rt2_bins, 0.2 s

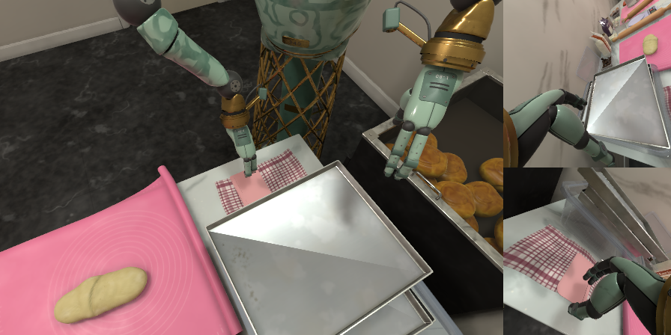R 317 -51 760, -11 -8 -99, 81 57 -14, 46, tips 13 10 104, 18 68 105, 3 69 105. L 377 210 1016, 0 0 -100, -100 0 0, 81, tips 13 10 103, 18 -89 104, 3 -90 105. Camera 682 93 1355, -50 -18 -85, -32 95 -1

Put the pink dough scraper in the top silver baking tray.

0 128 128 121 128 128 128 111 128 128 128 128 128 128 128 128 128 128 128 128 128 128 128 0 128 128 128 128 128 128 128 128 128
